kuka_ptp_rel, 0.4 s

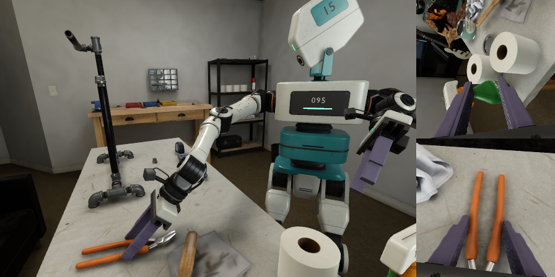R joints 82 21 -106 32 -121 59 79, 740 -440 18, 42 -52 -74, -78 -63 0, 53. L joints 64 39 -56 123 -142 74 -20, 567 73 214, 77 -35 -54, -61 -15 -78, 40. Torso joints 251. Camera 1054 -62 424, -88 -40 -26, -41 91 -2

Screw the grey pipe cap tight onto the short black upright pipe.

R: PTP_REL {A1 3.86, A2 3.13, A3 0.28, A4 6.29, A5 0.04, A6 3.65, A7 -0.13}
R: GRIP(43.4)
L: PTP_REL {A1 -0.02, A2 0.06, A3 0.02, A4 0.12, A5 -0.03, A6 0.02, A7 0.05}
